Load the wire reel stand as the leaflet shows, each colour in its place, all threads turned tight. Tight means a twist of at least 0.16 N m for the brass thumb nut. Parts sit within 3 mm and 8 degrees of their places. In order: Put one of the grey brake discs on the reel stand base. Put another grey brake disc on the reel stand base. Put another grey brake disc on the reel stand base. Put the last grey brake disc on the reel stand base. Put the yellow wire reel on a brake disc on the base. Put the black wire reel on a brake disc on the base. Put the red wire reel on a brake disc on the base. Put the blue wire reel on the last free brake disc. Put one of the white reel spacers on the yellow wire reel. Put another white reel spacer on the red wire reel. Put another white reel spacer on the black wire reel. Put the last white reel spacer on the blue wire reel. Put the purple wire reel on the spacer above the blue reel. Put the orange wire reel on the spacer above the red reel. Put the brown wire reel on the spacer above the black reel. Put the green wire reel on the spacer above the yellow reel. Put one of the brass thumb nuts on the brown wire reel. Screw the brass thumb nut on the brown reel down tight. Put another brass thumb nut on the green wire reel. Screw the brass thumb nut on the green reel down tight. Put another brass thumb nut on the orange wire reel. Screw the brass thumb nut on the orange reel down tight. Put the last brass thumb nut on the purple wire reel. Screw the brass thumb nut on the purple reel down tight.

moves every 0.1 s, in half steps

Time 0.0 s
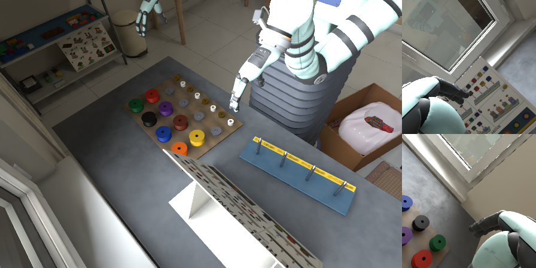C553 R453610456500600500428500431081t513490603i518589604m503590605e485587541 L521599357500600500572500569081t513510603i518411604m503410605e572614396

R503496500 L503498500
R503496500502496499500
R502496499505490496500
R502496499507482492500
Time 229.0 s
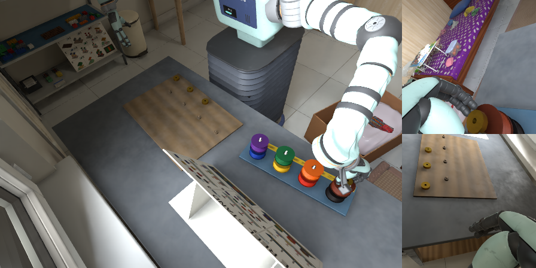C553 R411644507531589533502534406081t513490603i518589604m503590605e428596580 L590657329500600500405500470033t513483604i520438606m506437605e598585384

L498496501502398499500
L498498501500418500500t500496501i500507500m500505500
L498498501500460500500
L502496503t500496500i500507499m500505500
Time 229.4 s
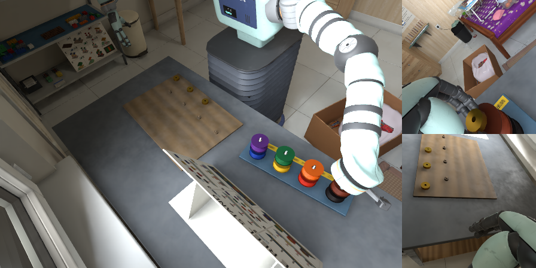C553 R411644506531589533502534406081t513490603i518589604m503590605e428596580 L589657329500600500437500423027t513481605i520442606m506441605e587592380

Lt500495500i500502499m500505500
Lt500497499i499504499m500501499
Lt501493498i499506499m500502499
Lt501492498
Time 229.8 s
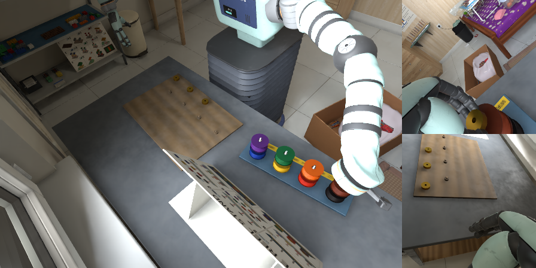C553 R411644507531589533502534406081t513490603i518589604m503590605e428596580 L589657329500600500437500423022t513478604i520444606m506443605e587592380

L500496503500520500500t501491498i499507498m499503499
L502496503500560500500m499504499
L504496505498590501500t500491498i499508498
L502496503498600501500t500489497
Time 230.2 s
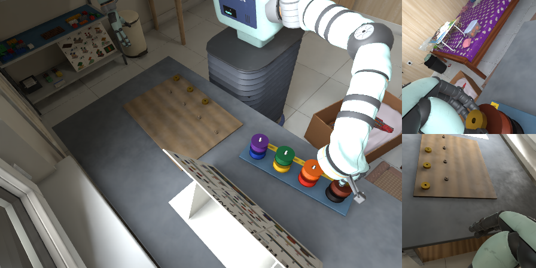C553 R411644507531589533502534406081t513490603i518589604m503590605e428596580 L590658329500600500407500463021t514478604i520445605m505445605e594586383

L502496503500602500500t499487496i499508498m500504498
L502496503500602500500
L502496503500602500500
L504496502500602500500t499487497
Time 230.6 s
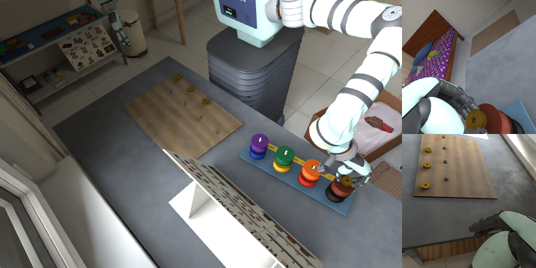C553 R411644507531589533502534406081t513490603i518589604m503590605e428596580 L590658329500600500409500540020t513478604i520445605m505445604e609581390

L504496502498602501500
L504496502500602503500
L504496502501602502500
L506496501500602500500e549500549
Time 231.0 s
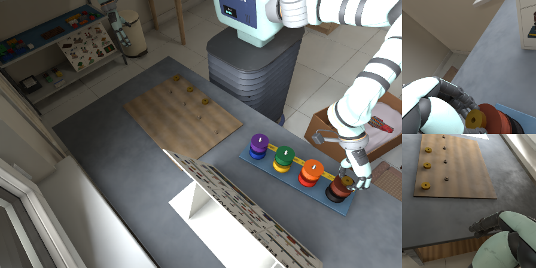C553 R411644507531589533502534406081t513490603i518589604m503590605e428596580 L590658329500600501464500593020t513477604i521445605m505444604e623579401

L506496501500598500500
L504498502501594502500
L506496501500582503500t500492498i499506498m500504499
L507494500497546502500t500498500i500502500m500502500
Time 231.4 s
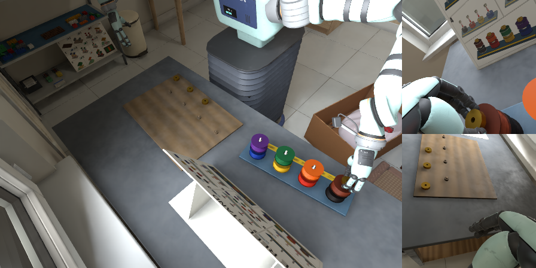C553 R411644507531589533502534406081t513490603i518589604m503590605e428597580 L590658329500600500528500596020t513477604i521444605m505444605e629579408

L504496499498506501500t500501500i500499500m500500499
L504498502503462500500t500501500i500499500m500499500
L504498502502428499500t500502500i500498500m500498500
L503496500499410498500t500503500i499498500m500498500
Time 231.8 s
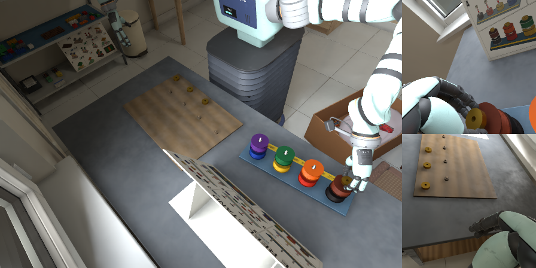C553 R411644507531589533502534406081t513490603i518589604m503590605e428597580 L590658329500600501493499600025t513479605i521441606m505442605e628579407

L501496502497402500500t500505500i499495500m500495500
L500496503499398498500m500497500
L500498503500396500500i500498500
L498498501500396500500
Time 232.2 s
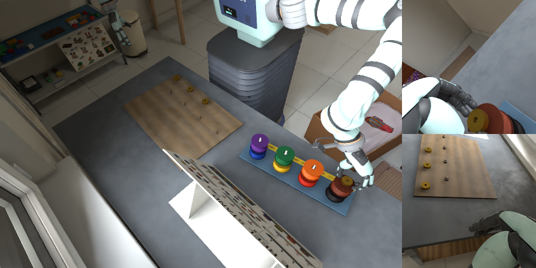C553 R411644507531589533502534406081t513490603i518589604m503590605e428597579 L590657329499600499425499566033t513483604i520437606m505438605e619580398

L498498501502396499500m501499500e425512443
L498498504503398498500
L497494502500398497500
L498496504502396499500
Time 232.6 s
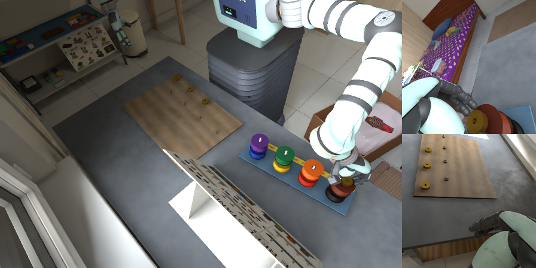C553 R411644507531589533502534406081t513490603i518589604m503590605e428597580 L590657329500600499400500493033t513483604i520438606m506437605e604583387

L498498501503398500500
L498498501502398499500
L498498501500400500500t500499500i500503499
L498496501500430500500t500495500i500507499m500504500
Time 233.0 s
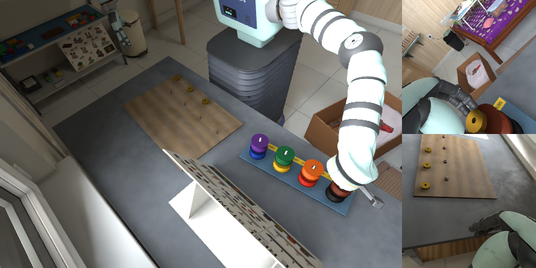C553 R411644506531589533502534406081t513490603i518589604m503590605e428596580 L589658329500600500432500426032t513483604i520439605m506437605e590591381

L500496503500472500500
Lt500495500i500505500m500504500
Lt500496500i499499500m500504500
Lt500501500m500504501
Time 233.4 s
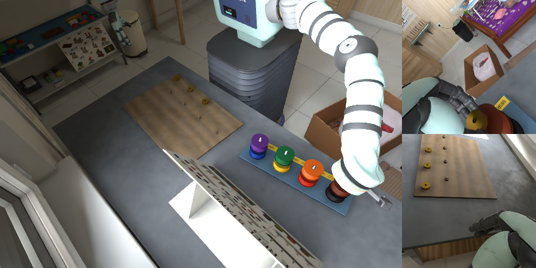C553 R411644507531589533502534406081t513490603i518589604m503590605e428596580 L589657329500600500437500422023t513479605i520443605m506443605e588593380

Lt500499500i500501500m500502501
L501498502500502500500t500494499i500504500m500500499
L502496503500532500500t500491498i500506499m500501498
L502496503500574500500i499505499m500502499
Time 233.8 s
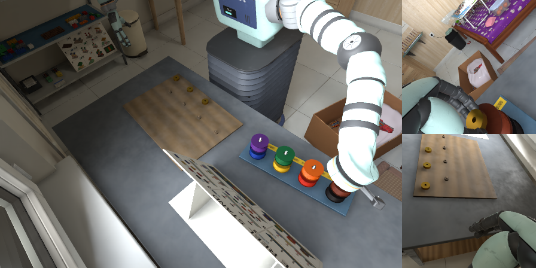C553 R411644506531589533502534406081t513490603i518589604m503590605e428596580 L589658329500600500424500435021t513478604i520443605m506444604e589591381

L502496503500596500500t501491497i499505498m500503499
L504496505498600501500t501490497i499506498
L505496504498602501500t501488497i499507498m500503499
L504496502500602500500t501487497
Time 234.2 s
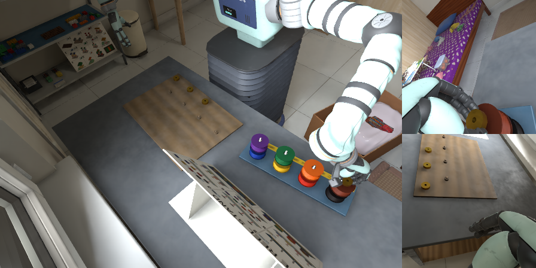C553 R411644507531589533502534406081t513490603i518589604m503590605e428596580 L590658329500600500400500508020t513477604i520444605m506445604e603583387

L504496502500600500500
L504496502500600500500
L506496501500602500500
L504496499501602502500
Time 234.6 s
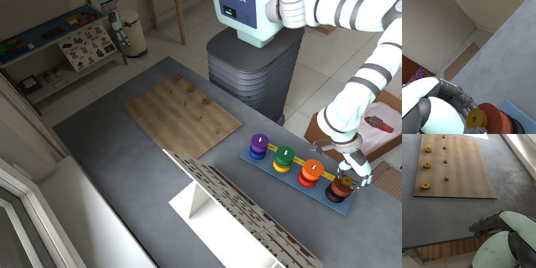C553 R411644507531589533502534406081t513490603i518589604m503590605e428596580 L590658329501600500436500577020t513477604i520443605m506444604e618580397

L504496499501600502500
L504498499500600503500
L504498499500596503500e535500537
L503498500501590502500
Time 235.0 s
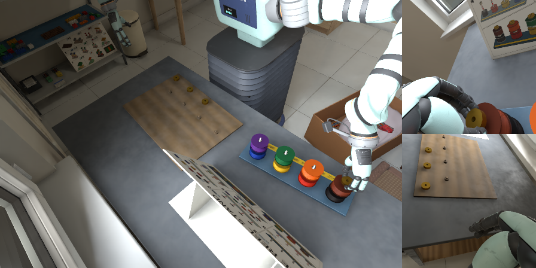C553 R411644507531589533502534406081t513490603i518589604m503590605e428597579 L590658329500600501505499600020t513476604i520443605m506444605e628579406

L504496499498574501500t500493498i500505499m500502499
L504496499497538502500t501499500i500501500m500501500
L503496500500496500500t500501500i500499500m500499500
L501498502503454500500t500501500i500498500
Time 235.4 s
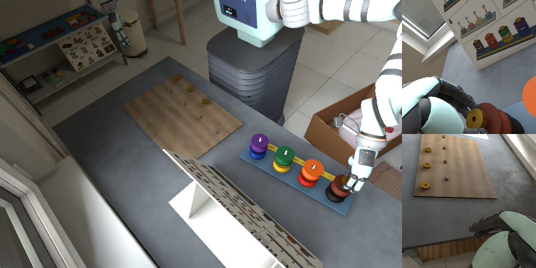C553 R411644507531589533502534406081t513490603i518589604m503590605e428597579 L590658329500600501522499598023t513478604i520442605m506443605e629579408

L501498502500424500500t500502500i500498500m500498500
L501496502497406500500t500503500i500498500m500497500
L501494502497398500500t501505500i500497500m500496500
L500496500500396500500m500498500
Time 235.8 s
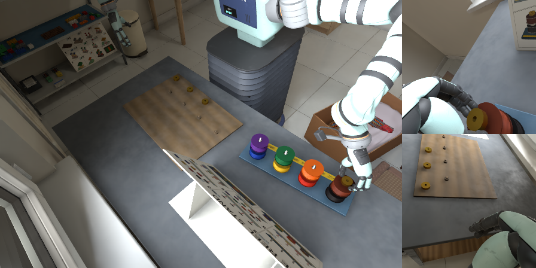C553 R411644507531589533502534406081t513490603i518589604m503590605e428597579 L590658329499600500453499588030t513481604i520439605m506439605e624579403

L500498500500396500500t500503500m500499500
L500496503500396497500m500499500
L500496503500396497500e427514445
L500498503500396497500
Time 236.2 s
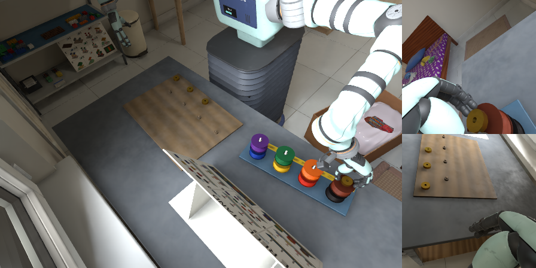C553 R411644507531589533502534406081t513490603i518589604m503590605e428597580 L590658329499600500404499529033t513483604i520438605m506438605e611582392

L498494501500396497500
L498496501502396499500
L498498501500396500500
L498498501500398500500
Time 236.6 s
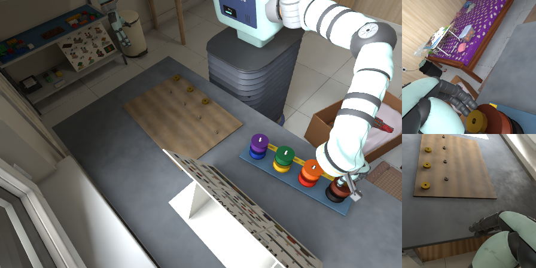C553 R411644507531589533502534406081t513490603i518589604m503590605e428596580 L590658329500600500413499451033t513483604i520438605m506438605e596587383

L498496501500404500500t500498500i500503500m500501501
L497496502500438500500t500495500i500505500m500504501
L500498503500478500500i500505500
Lt500495500i500506500m500506500
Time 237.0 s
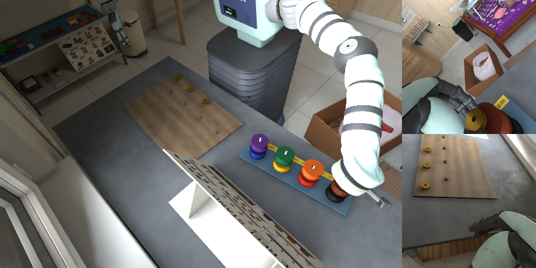C553 R411644507531589533502534406081t513490603i518589604m503590605e428596580 L589658329499600500437500422025t513479604i520442606m506441606e588593380

L502496503t500496500m500505500
Lt500497499i499502499m500502499
Lt500492498i499503499m500502498
L501496502500506500500t501489497i499505498m499504498
L502496503500540500500
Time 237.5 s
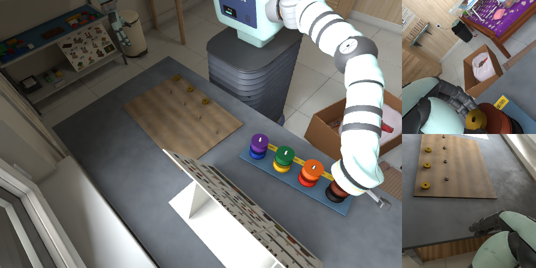C553 R411644507531589533502534406081t513490603i518589604m503590605e428596580 L589658329499600500436500423022t513478604i520443605m505444605e588593380

L504496505499580498500t501491498i499506499
L504496505499598498500m500504499
L504496505500602500500t500489497i499506499
L504496502501602502500t500487497m500504499
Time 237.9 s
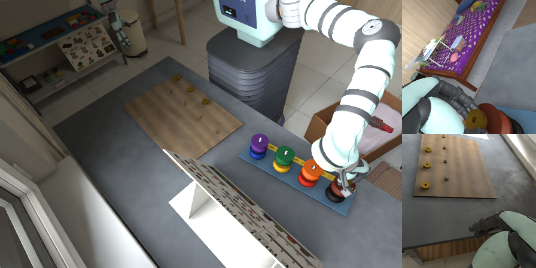C553 R411644507531589533502534406081t513490603i518589604m503590605e428596580 L589658329500600500402500483021t514478604i520444605m505445605e600585385

L504496502501600502500t500486496i499507498
L504496502498602501500
L506496501498602501500
L506496501500602500500t499487496
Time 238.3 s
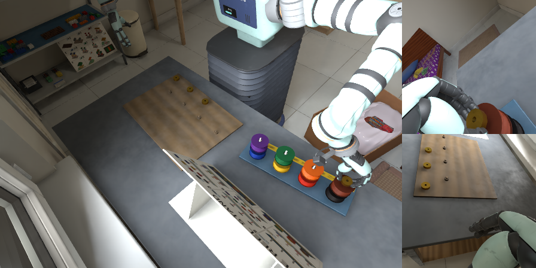C553 R411644507531589533502534406081t513490603i518589604m503590605e428596580 L590658329500600500418500557020t514478604i520444605m505446605e615581394

L504496499500602500500
L504496499501602502500e553496551
L504496499501600502500
L503498500500596503500
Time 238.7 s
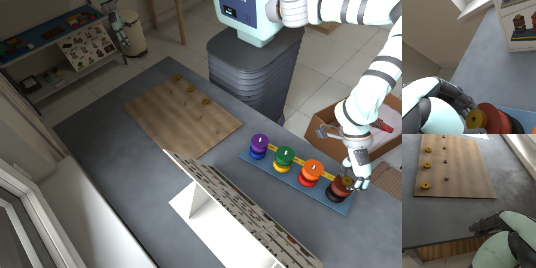C553 R411644507531589533502534406081t513490603i518589604m503590605e428597580 L590658329500600501482499598020t513477604i520444605m505445605e626579405

L504498502500590503500
L504496499498566501500t500494499i500504499m500502499
L503494498498530501500t500501500i500501500m500501500
L503496500500488500500t500502500i500499500m500499500
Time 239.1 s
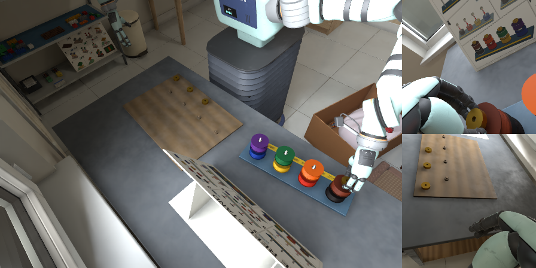C553 R411644507531589533502534406081t513490603i518589604m503590605e428597579 L590658329500600500530500595021t512478604i520443606m505445605e629579408

L502498503500448500500t500502500
L502496503500424500500t500502500i500498500m500498500
L501496502500408500500t500503500i499498500m500498500
L501496502500400500500t500504500i499496499m500495499
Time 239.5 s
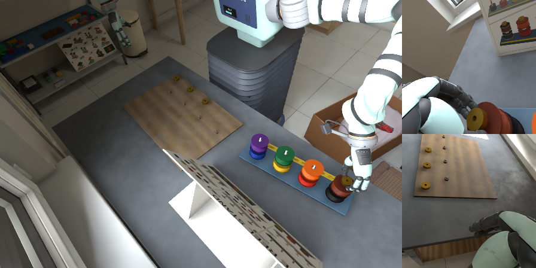C553 R411644507531589533502534406081t513490603i518589604m503590605e428597579 L590658329499600501478499598026t512480604i520440606m505442605e626578405

L500496500499398498500i500497500m500495500
L498498501499396498500m501497500
L500498503500396497500
L500498503502396499500e428514446
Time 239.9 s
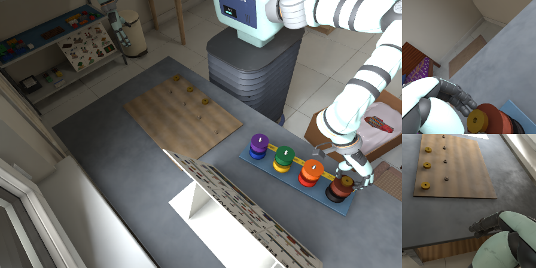C553 R411644507531589533502534406081t513490603i518589604m503590605e428597579 L590658329499600500416499554033t512483604i520437606m505438605e615581394

L498498504502396499500
L497494502500396497500
L498496501502398499500
L498496501500398500500
